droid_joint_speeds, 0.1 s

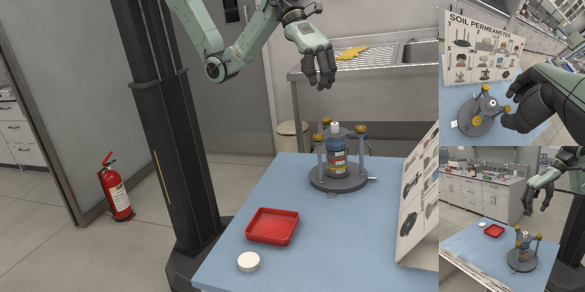R joints 2 19 114 -20 -100 24, 637 -66 290, 0 0 -100, 82 -57 0, 36, tips 20 29 149, 31 83 150, 8 84 150, -14 48 80. Torso joints 825. Base. Camera 1067 -914 562, -65 65 -40, 75 64 -19

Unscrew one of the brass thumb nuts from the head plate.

[-0.03, -0.20, -0.10, 0.15, 0.34, -0.08, 0.69, 0.000, 0.000, 0.000, 0.000, 0.000, 0.000, 0.000, 0.000, 0.000, 0.000, 0.000, 0.000, 0.000, 0.000, 0.000, 0.00]
